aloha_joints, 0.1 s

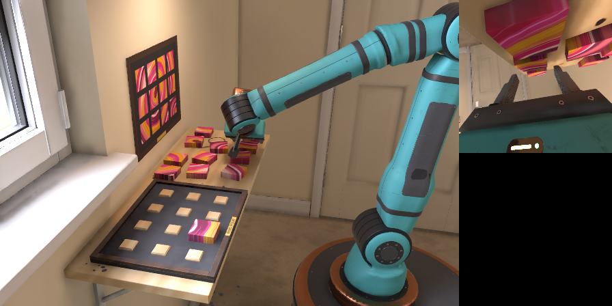R joints 0 -13 130 -51 80 117, 451 -168 880, -12 -77 -63, 99 -16 0, 72. Camera 495 991 1372, 1 -91 -42, -100 -1 0
[-0.006, -0.235, 2.274, -0.890, 1.395, 2.036, 0.65]

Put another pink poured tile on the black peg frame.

[-0.009, -0.226, 2.294, -0.893, 1.379, 2.061, 0.65]
